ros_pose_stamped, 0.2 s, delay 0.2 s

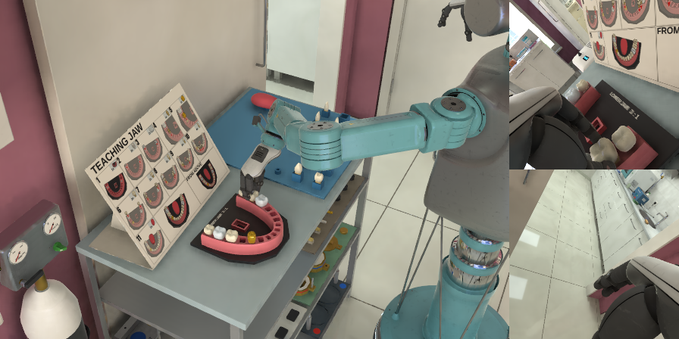R 400 -330 272, 0 0 -100, 98 -20 0, 96, tips 15 -12 123, 21 106 124, 4 106 125. L 424 506 68, -1 6 -100, 21 -98 -6, 14, tips 15 -26 124, 15 -66 125, 6 -44 66. Base. Camera -481 1337 1133, 57 -53 -63, -68 -74 1
right_pose: {position: {x: 0.4002, y: -0.3298, z: 0.2718}, orientation: {x: -0.774, y: -0.633, z: 0.000, w: 0.000}}
right_gripper: {position: 0.0960}
right_thumb: {thumb_x: 0.0150, thumb_y: -0.0120, thumb_z: 0.1231}
right_index: {index_x: 0.0212, index_y: 0.1056, index_z: 0.1242}
right_middle: {middle_x: 0.0041, middle_y: 0.1063, middle_z: 0.1253}
left_pose: {position: {x: 0.4242, y: 0.5059, z: 0.0683}, orientation: {x: -0.994, y: -0.104, z: 0.004, w: 0.029}}
left_gripper: {position: 0.0137}
left_thumb: {thumb_x: 0.0151, thumb_y: -0.0261, thumb_z: 0.1240}
left_index: {index_x: 0.0154, index_y: -0.0657, index_z: 0.1255}
left_middle: {middle_x: 0.0061, middle_y: -0.0440, middle_z: 0.0662}
base: {forward: 0.0000, left: 0.0000, turn_left: 0.000}

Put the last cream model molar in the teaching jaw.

right_pose: {position: {x: 0.4002, y: -0.3297, z: 0.2717}, orientation: {x: -0.774, y: -0.633, z: 0.001, w: 0.000}}
left_pose: {position: {x: 0.4251, y: 0.5065, z: 0.0650}, orientation: {x: -0.994, y: -0.104, z: 0.004, w: 0.028}}
left_gripper: {position: 0.0000}
left_thumb: {thumb_x: 0.0154, thumb_y: -0.0316, thumb_z: 0.1229}
left_index: {index_x: 0.0153, index_y: -0.0600, index_z: 0.1242}
left_middle: {middle_x: 0.0061, middle_y: -0.0440, middle_z: 0.0661}
